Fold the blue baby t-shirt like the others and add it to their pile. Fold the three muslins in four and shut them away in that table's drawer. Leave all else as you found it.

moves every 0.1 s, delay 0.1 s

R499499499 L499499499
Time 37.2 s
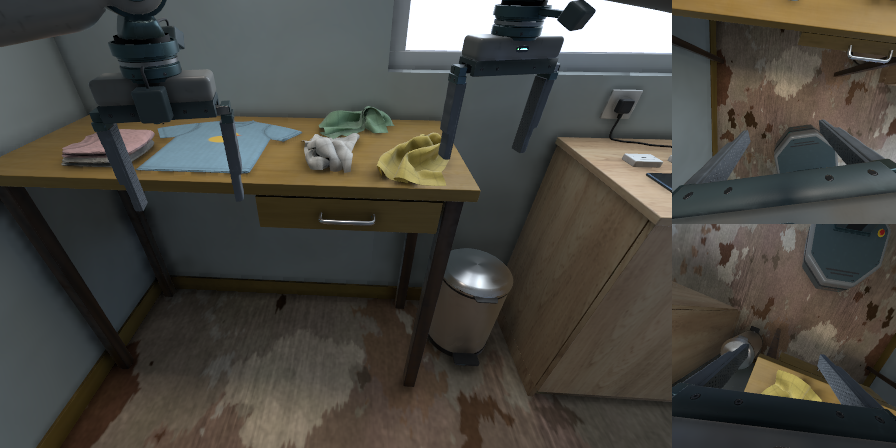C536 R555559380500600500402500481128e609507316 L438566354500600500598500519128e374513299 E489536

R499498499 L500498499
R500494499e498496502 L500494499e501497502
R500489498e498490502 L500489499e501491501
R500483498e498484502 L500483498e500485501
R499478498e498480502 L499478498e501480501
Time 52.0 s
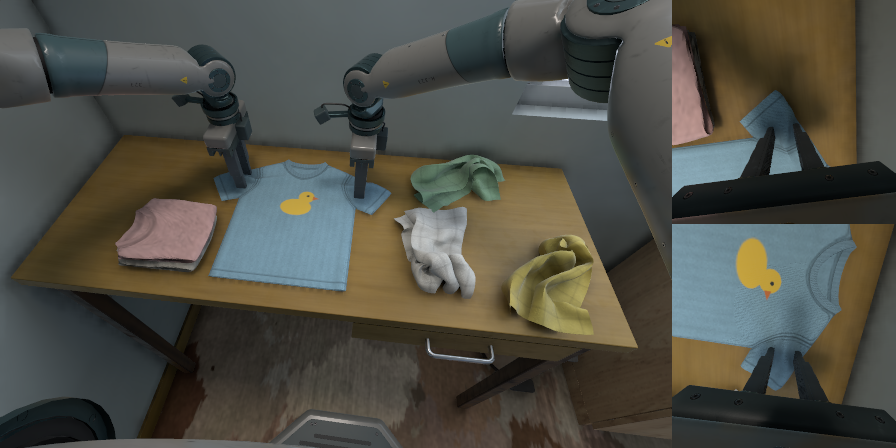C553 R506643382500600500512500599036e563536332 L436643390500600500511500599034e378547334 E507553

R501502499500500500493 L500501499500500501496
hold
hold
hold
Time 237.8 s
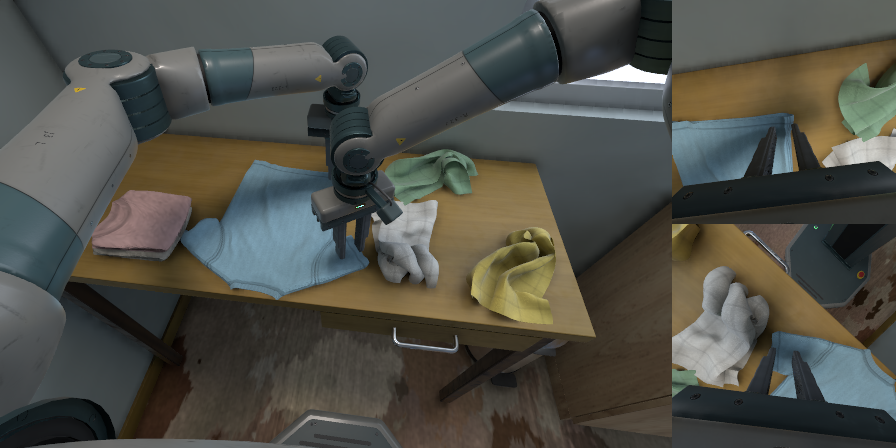C553 R498639337500600500409500458030e570526329 L494639388499600499599501488029e420562347 E507553

hold
R500502499 L500501499
R500505499 L500504499
R500508499 L500507499
R500509499 L500509498
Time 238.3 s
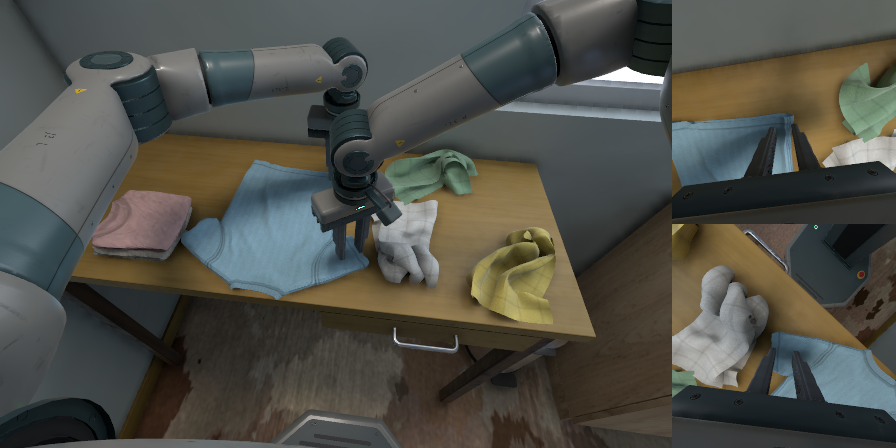C553 R498640337500600500409500458030e570527329 L494640388499600499599501488029e420562347 E507553

R500510499 L500509498
R501508499 L500508498
R501505499
R500502499501500500496 L500502499501500500494
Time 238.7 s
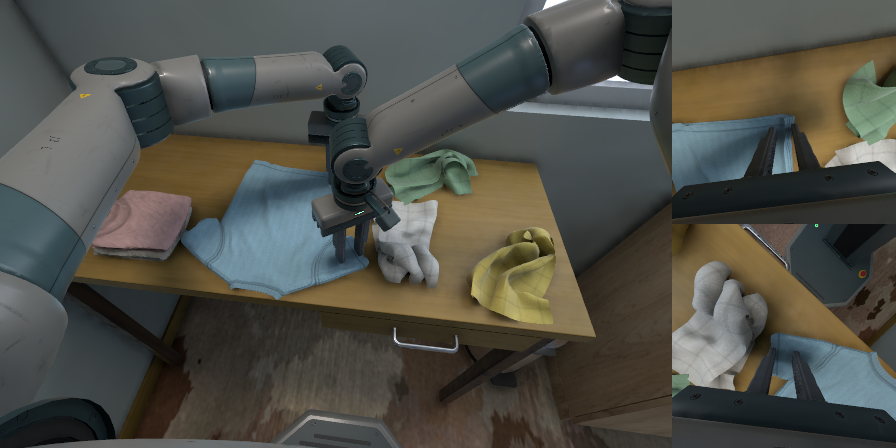C553 R498643337500600500409500458030e569530330 L494643387499600499599501488029e421564347 E507553

R499502498
R498502498500500500494 L499500500500500500495
R498502497
R497502497500500500495 L499500500500500500497
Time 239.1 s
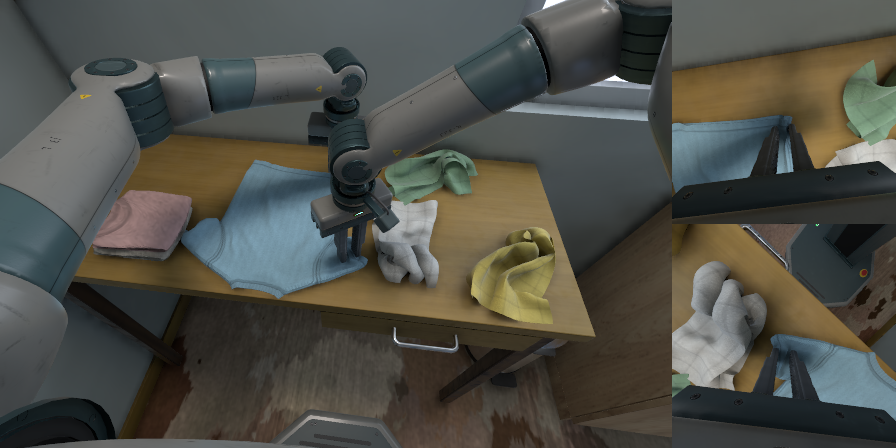C553 R498643337500600500409500458021e569530330 L494644388499600500599501488018e420564347 E507553

R496502497 L499500499
R496502497500500500494 L498500499500500500495
R496502497
R496502497499500501495 L498500500500500500495
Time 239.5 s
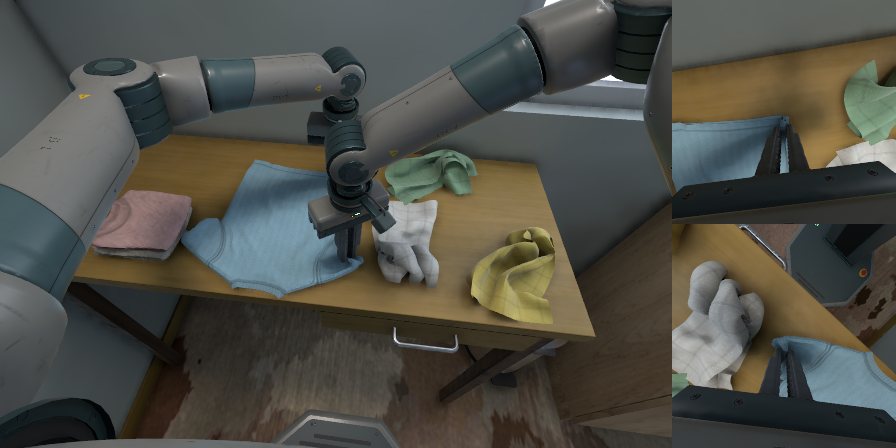C553 R497643336500600501409501458010e568530330 L493643388499600500599501488011e420564347 E507553

R496502496500500501495 L498500500500500500495
R496502496 L497500500
R496502496
hold
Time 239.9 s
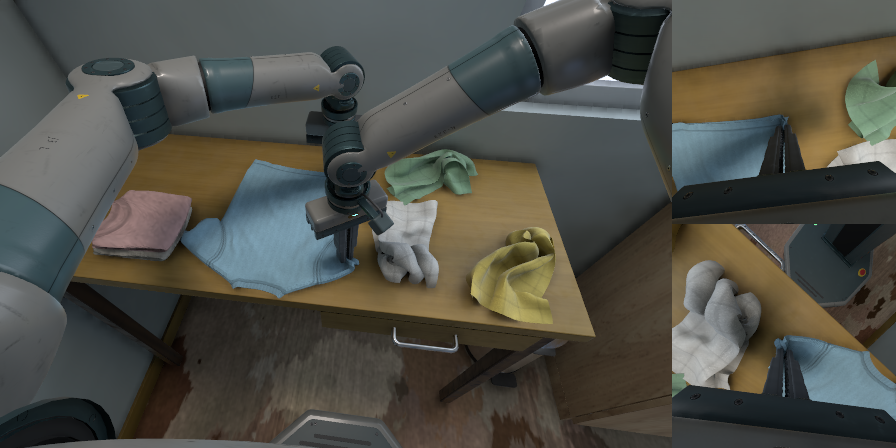C553 R496643336500600501409500458005e567530331 L493643388499600500599501488004e420564347 E507553

R498502498499500500490
hold
hold
hold
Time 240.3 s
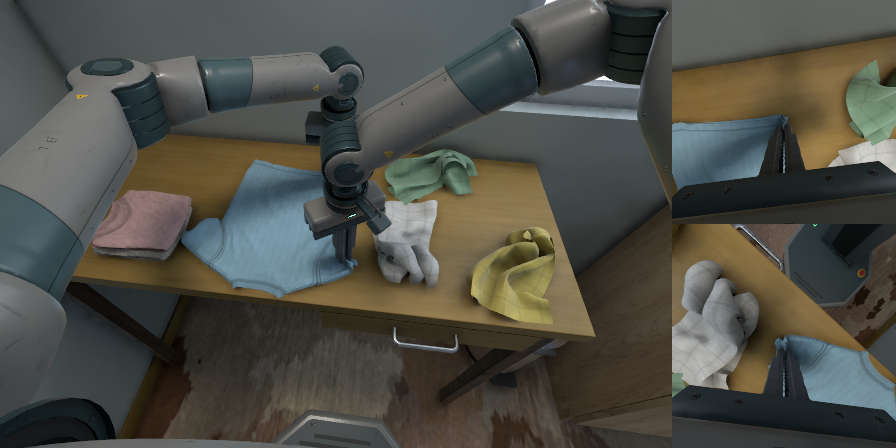C553 R495643335500600500409500458004e566530331 L492643388499600500599501488004e419564347 E507553

R499498499500501500500 L499497499500500499500
R499494498500503500500 L499495499500500498500
R497489498500504499500 L498491499500500496500
R496484498500506498500 L497488499500500495500
R494480499500507498500 L496486499499500494500
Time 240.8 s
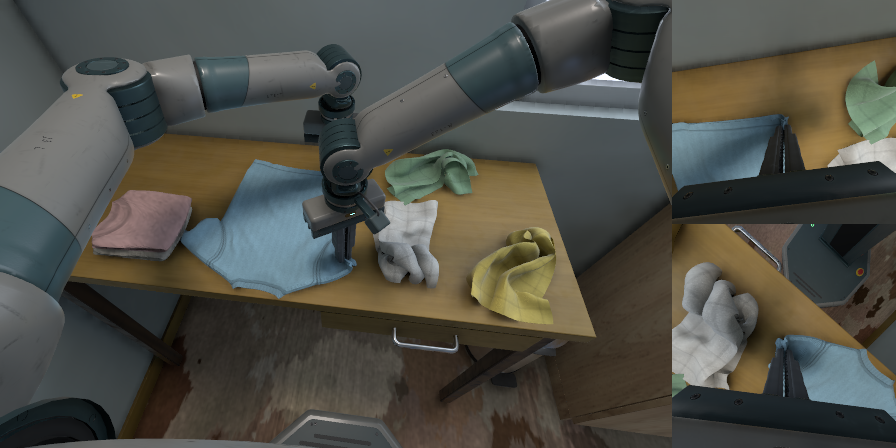C553 R495642335501600500408500460004e566529330 L492642388501600500599499488004e418564346 E507553

R491478499500509497500 L495485499499500493500
R489479500500510497500e484485498 L494486500499500492500
R486480500500512496500 L493487500499500491500
R483481501501515495500 L491488500498500488500
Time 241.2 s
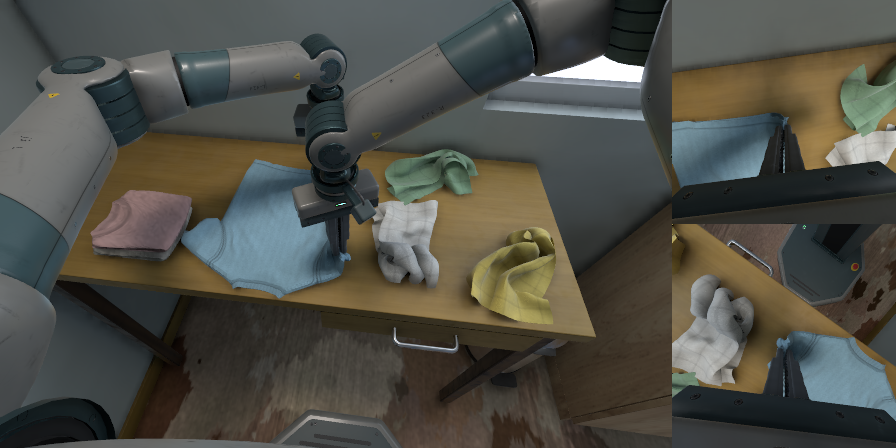C553 R492635335504600500405503469004e562524330 L491638388509600499599491488004e411563345 E507553

R479482501501518494500 L490488500498500486500
R475484501502521494500 L489489501498500484500
R472485501502522493500 L488490501498500483500
R471488502502522494500 L488492500498500483500
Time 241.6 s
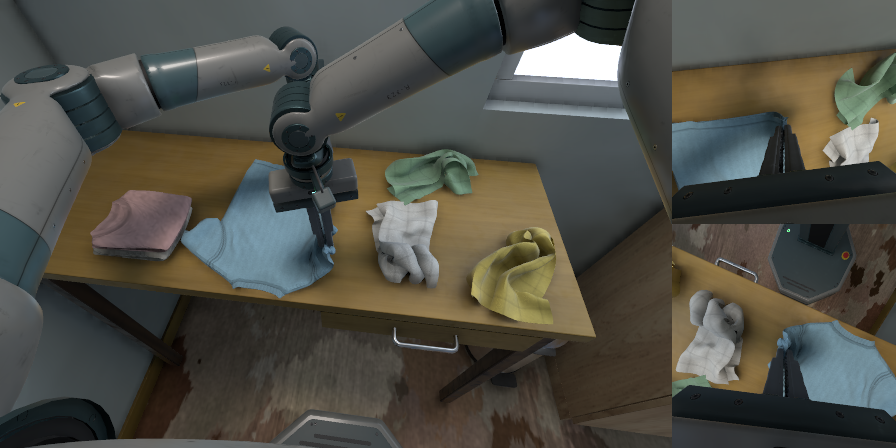C553 R485629336510599499401510489004e552519329 L487634389524597497596475488004e401565342 E507553

R471492502502522494500 L488494500498499483500
R472498503503522496500 L489497500498499483500
R472502504504523497500e461504495 L489500501498500483500
R473505504505523498500e466510497 L490502500498500483500
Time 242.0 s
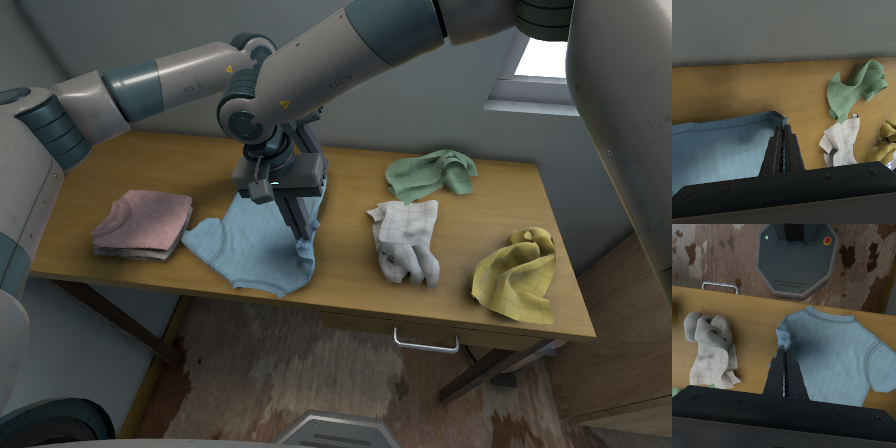C553 R476626337517598498403517515004e538519328 L483632389543590494589456489004e390570337 E507553

R474507505505523498500e472520500 L490504500498500483500
R476509505505523498500e480531504 L491504500498500484500
R478511505505522499500e483535505 L493504500498500485500
R481512505504521500500 L495505501499500487500
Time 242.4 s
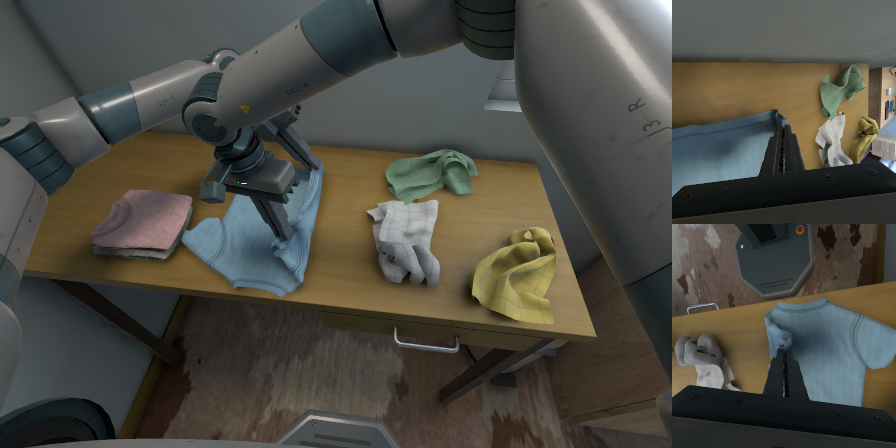C553 R466628339520598498411519542004e528523327 L480633389560579492579439490004e382578332 E507553

R483514504504520501500e488529503 L496506500499500488500
R486515504504518502500e492527503 L497506499499500490500
R489515503504515502500e494525503 L498506499499499492500
R492513502503512502500 L500505499499499494500
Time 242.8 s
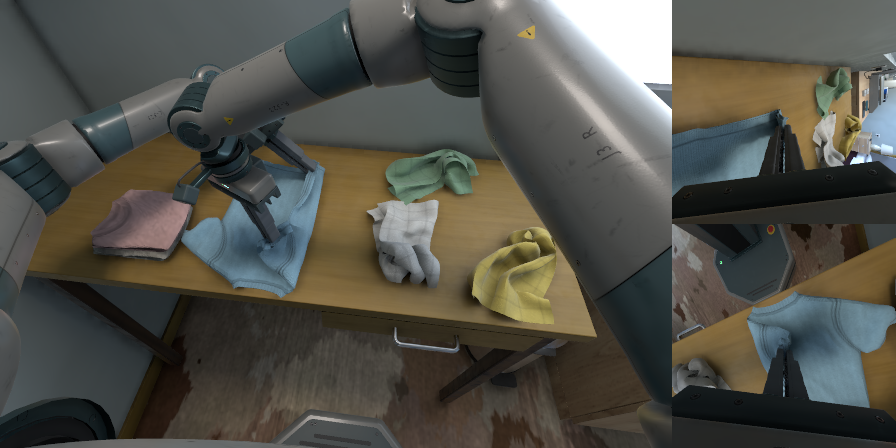C553 R460633341519598497424516563004e524533328 L478635390571570491569428492004e379584328 E507553

R494511502503510501500 L500504499500500495500
L501501499500500497500
hold
hold
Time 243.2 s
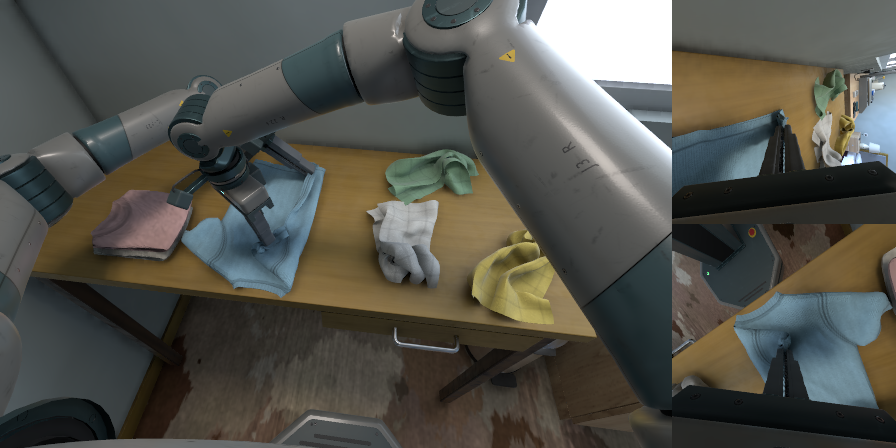C553 R457638342518598498432514572004e522537328 L477637390576565491564424492004e379587326 E507553

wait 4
L501499498
R502499499
hold
L501499499
hold
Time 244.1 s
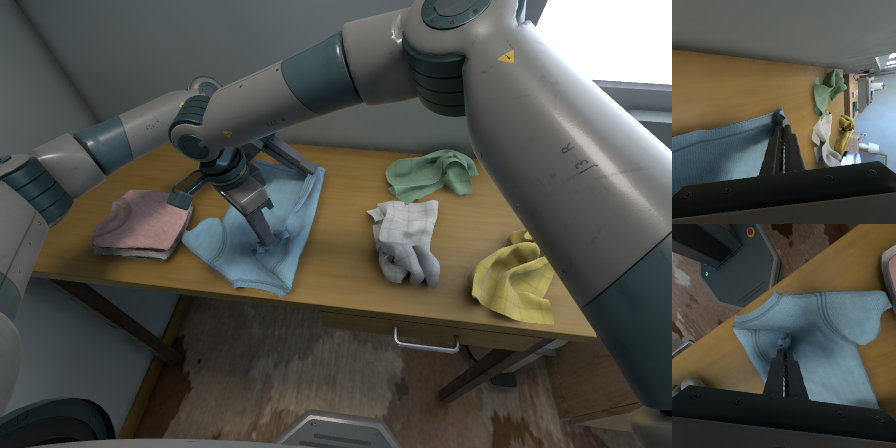C553 R457638342517598498433513573004e523537329 L478637390576565491564424493004e379587326 E507553

hold
R500498499500501500518 L501498499500500500518
L501497499
R501497498
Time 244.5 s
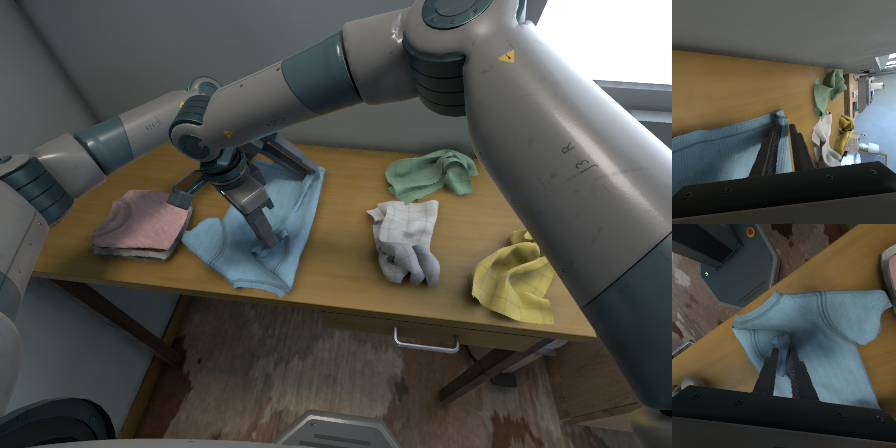C553 R457638342518598498433513573022e523537329 L478637390576565491564424493022e379587326 E507553

R501496498500500501503 L499495499500500501505
R501492499500499501500 L488489500501500504500
R500487499500498502504 L477482501501500508500
R499482499500498502500 L473479502502500513500e491469506
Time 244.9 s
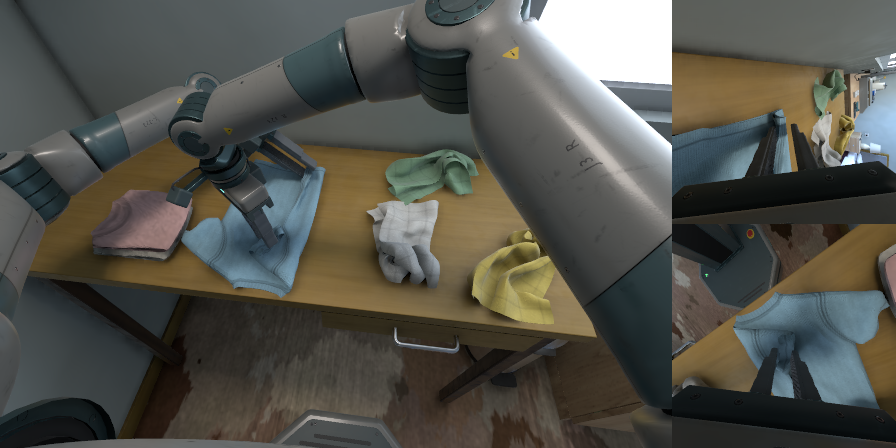C553 R457636342517599498433513573029e523537329 L476635390574567491566425492027e378586326 E507553

R497480499500498503500 L475479502502500517500
R495480499500497504500 L480481502503500521500
R494482500500497505504 L484484503503500523500
R492485501500496506500 L488486503503500524500
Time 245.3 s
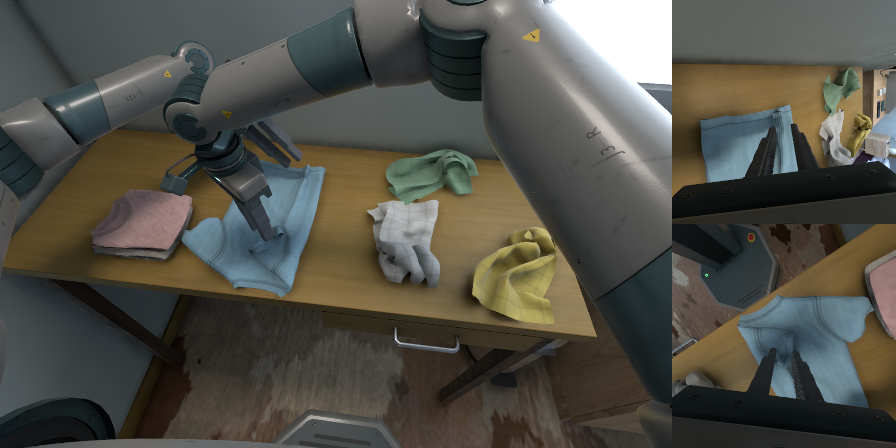C553 R456630342513599499430510571033e525533329 L467629391559580493580440491027e375575328 E507553

R489487502500496507500 L490489503502500524500
R487489502501496507500 L493491503502501524500
R485490503501497507503 L495493504503501523500
R486493503501497506500 L497494503503500521500
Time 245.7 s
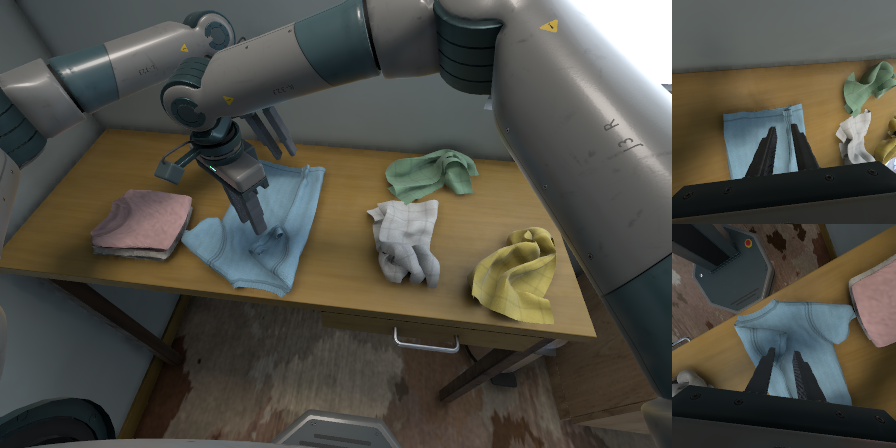C553 R452626343506600499426504567036e528531329 L464626392535594495593465489027e380565333 E507553

R488496503501498505500 L498495502502500517500
R492498501 L499497501502500511500
R496498499500499502500
hold
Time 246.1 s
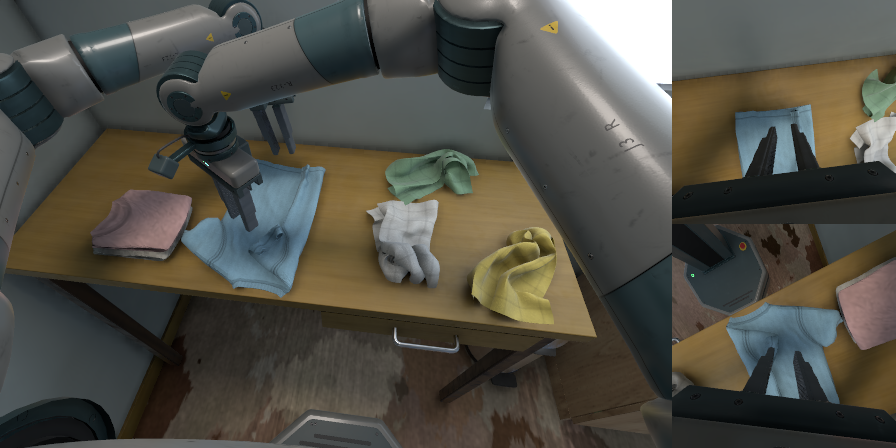C553 R448625344500600500425500566036e527532329 L463624394517598498598482488027e387558338 E507553

L501499499
R501499499
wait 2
B500501500
B501509500
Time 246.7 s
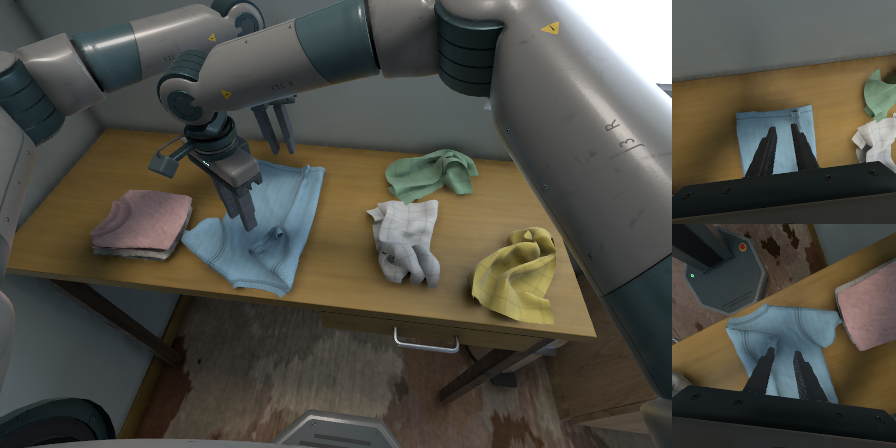C553 R448625344500600500424500565036e528532329 L463625394517599498598483488027e388558338 E507553

B504523500
B506536500
B507540500
B506536500
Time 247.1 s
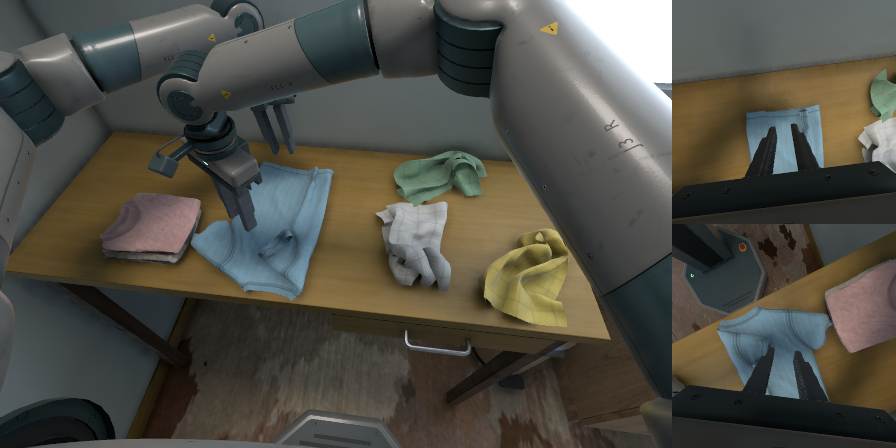C553 R447624345499600500424499565036e526532330 L462624394516599498598484488027e386558339 E507553

B504523500
hold
L508496496500500501500
hold
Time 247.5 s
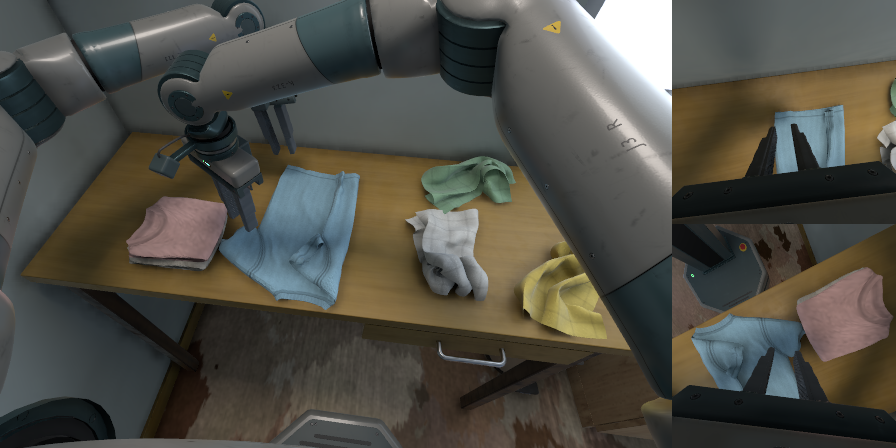C553 R449625344501600500424501565036e531532328 L464625393517598498598482488027e391558337 E507553

hold
hold
L497500500
hold
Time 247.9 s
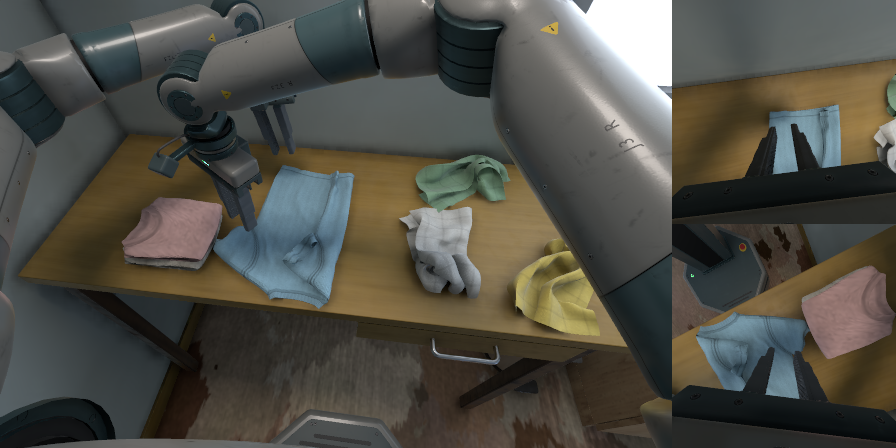C553 R447625344500600500424500565036e527532329 L462625394517599498598483488027e388558338 E507553

hold
hold
hold
hold
